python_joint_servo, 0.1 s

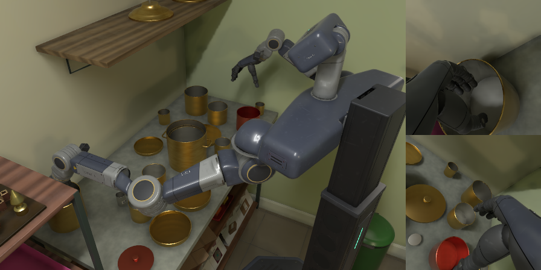R joints 54 80 -55 95 69 -89 17, 539 -261 286, 0 0 -100, 97 24 0, 96, tips 15 -12 123, 21 106 124, 4 106 125, -13 107 122, -28 104 102. L joints 55 77 -68 36 61 -61 7, 604 586 104, -10 -5 -99, -87 -47 11, 49, tips 15 -15 124, 21 -79 125, 4 -79 125, -13 -80 122, -28 -81 110. Torso joints 523. Base. Camera -352 776 970, 61 -54 -58, -67 -74 -1
right.servo_j([0.947, 1.400, -0.968, 1.650, 1.204, -1.560, 0.291])
right.gripper.move(0.096)
right.move_thumb(0.015, -0.012, 0.123)
right.move_index(0.021, 0.106, 0.124)
right.move_middle(0.004, 0.106, 0.125)
right.move_ring(-0.013, 0.107, 0.122)
right.move_little(-0.028, 0.104, 0.102)
left.servo_j([0.965, 1.340, -1.188, 0.630, 1.063, -1.063, 0.123])
left.gripper.move(0.049)
left.move_thumb(0.015, -0.015, 0.124)
left.move_index(0.021, -0.079, 0.125)
left.move_middle(0.004, -0.079, 0.125)
left.move_ring(-0.013, -0.080, 0.122)
left.move_little(-0.028, -0.081, 0.110)
torso.move(0.523)
base.move(0.000, 0.000, 0.000)

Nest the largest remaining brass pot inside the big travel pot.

right.servo_j([0.948, 1.400, -0.968, 1.651, 1.204, -1.561, 0.291])
left.servo_j([0.959, 1.307, -1.187, 0.613, 1.048, -1.025, 0.116])
